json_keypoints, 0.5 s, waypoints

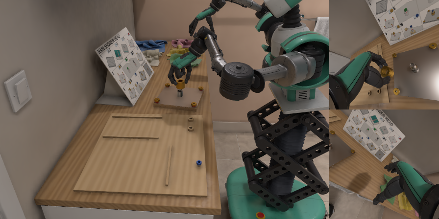R 400 -328 238, 0 0 -100, 100 0 0, 96, tips 15 -12 123, 21 106 124, 4 106 125, -13 107 122, -28 104 102. L 498 58 132, -1 0 -100, -98 -21 1, 30, tips 15 -24 124, 24 -70 125, 6 -70 125, -10 -43 56, -22 -42 51. Base. Camera 446 1185 625, 10 -87 -49, -100 -10 -3
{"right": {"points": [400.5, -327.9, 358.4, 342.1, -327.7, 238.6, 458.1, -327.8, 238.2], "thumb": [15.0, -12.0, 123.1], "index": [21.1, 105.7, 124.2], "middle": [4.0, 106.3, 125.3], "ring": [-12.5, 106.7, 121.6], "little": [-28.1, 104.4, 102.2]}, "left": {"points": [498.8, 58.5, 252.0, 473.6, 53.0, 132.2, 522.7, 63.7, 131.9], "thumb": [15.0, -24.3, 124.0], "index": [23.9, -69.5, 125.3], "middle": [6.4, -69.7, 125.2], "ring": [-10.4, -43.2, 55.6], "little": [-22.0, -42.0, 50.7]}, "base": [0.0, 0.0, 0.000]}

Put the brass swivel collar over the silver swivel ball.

{"right": {"points": [400.0, -328.0, 358.7, 341.6, -327.7, 238.9, 457.6, -327.7, 238.6]}, "left": {"points": [498.7, -3.0, 247.9, 481.4, -9.5, 128.0, 515.4, 1.9, 127.8], "thumb": [16.9, -42.2, 119.1], "index": [23.0, -59.7, 123.5], "middle": [6.2, -61.9, 122.8], "ring": [-10.7, -43.5, 55.5], "little": [-21.6, -42.0, 50.6]}}
